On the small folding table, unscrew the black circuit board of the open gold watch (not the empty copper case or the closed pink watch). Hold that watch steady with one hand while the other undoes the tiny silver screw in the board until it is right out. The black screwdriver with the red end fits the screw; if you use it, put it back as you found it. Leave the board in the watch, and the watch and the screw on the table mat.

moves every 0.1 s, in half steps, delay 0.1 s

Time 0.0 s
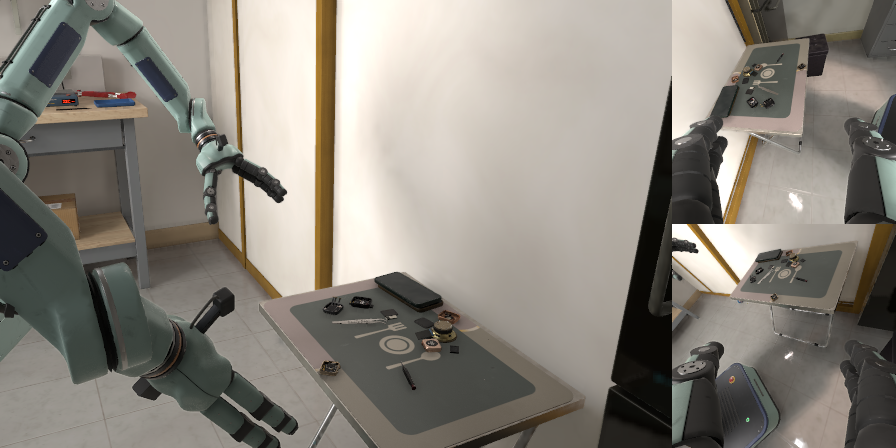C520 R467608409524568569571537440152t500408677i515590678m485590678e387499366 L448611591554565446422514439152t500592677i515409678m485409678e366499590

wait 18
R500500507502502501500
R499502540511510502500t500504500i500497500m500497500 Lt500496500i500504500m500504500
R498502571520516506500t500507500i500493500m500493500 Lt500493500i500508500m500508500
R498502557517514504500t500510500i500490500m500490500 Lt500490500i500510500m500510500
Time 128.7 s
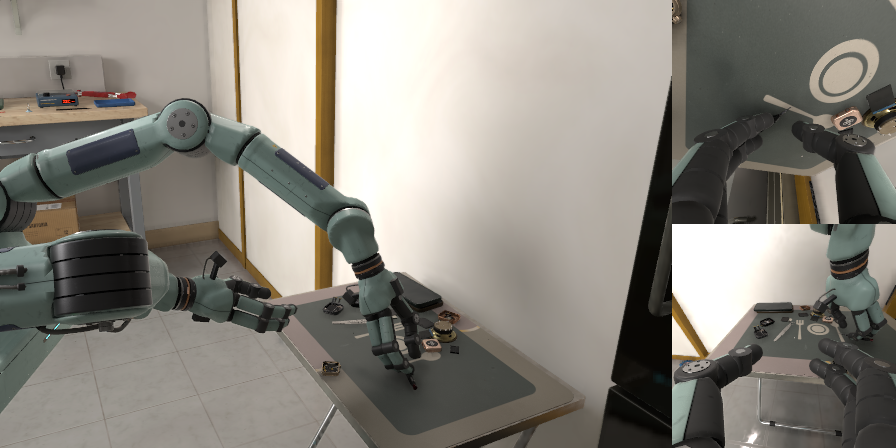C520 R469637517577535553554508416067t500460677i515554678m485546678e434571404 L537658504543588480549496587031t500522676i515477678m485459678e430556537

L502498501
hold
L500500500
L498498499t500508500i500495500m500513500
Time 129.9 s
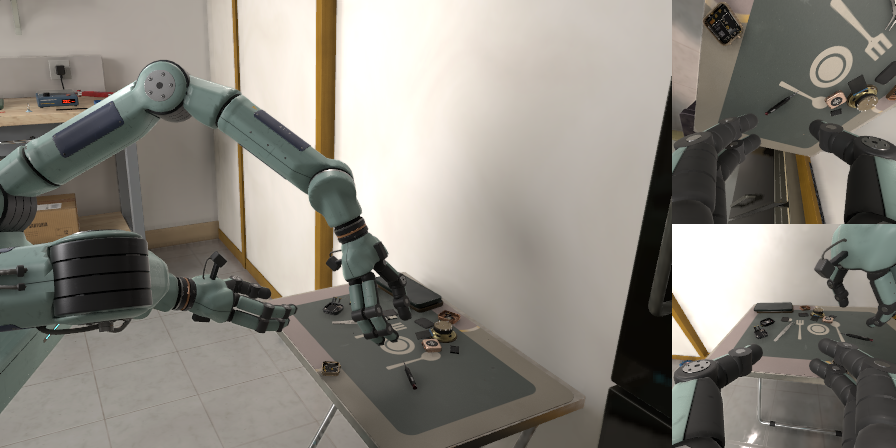C520 R469637517577535553554508416067t500460677i515554678m485546678e434572404 L527637502544588480548496587068t500546677i515456678m485456678e421539539

L472448491
L489482498
hold
hold
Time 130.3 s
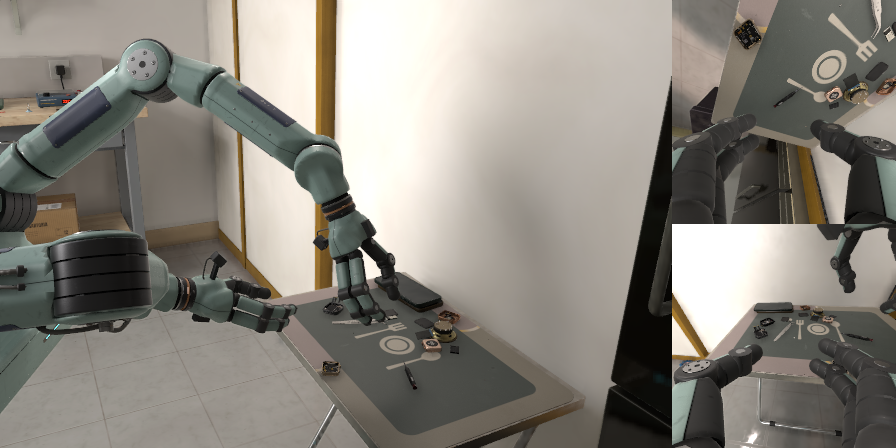C520 R469637517577535553554508416067t500460677i515554678m485546678e434572404 L522628501543588480548496587069t500547677i515455678m485455678e415530539

hold
hold
hold
hold
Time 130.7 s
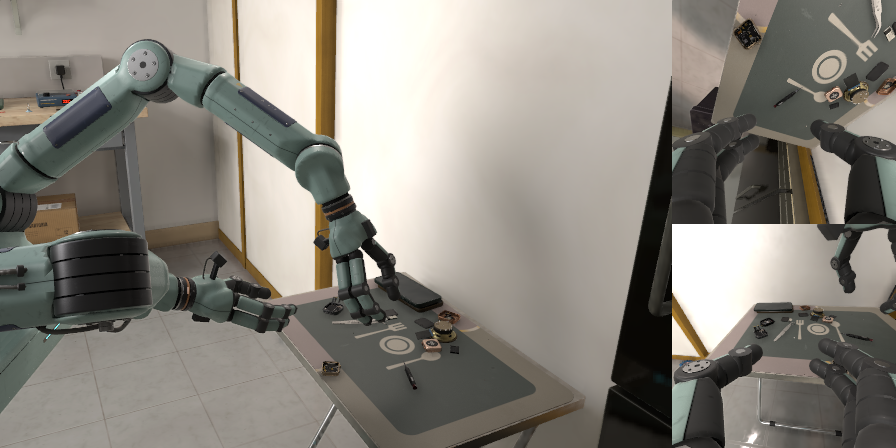C520 R469637517577535553554508416067t500460677i515554678m485546678e434571404 L522628501543588480549496587069t500547677i515455678m485455678e415530539

hold
hold
hold
hold
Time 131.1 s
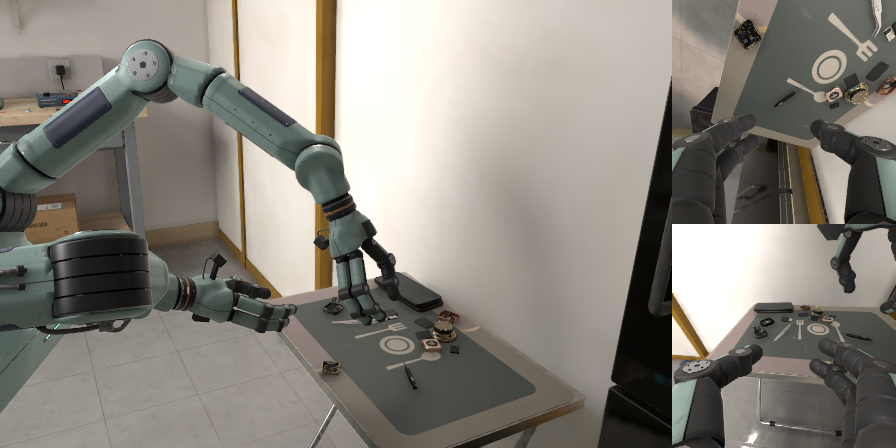C520 R469637517577535553554508416067t500460677i515554678m485546678e434571404 L522628501543588480549496587069t500547677i515455678m485455678e415530539

done
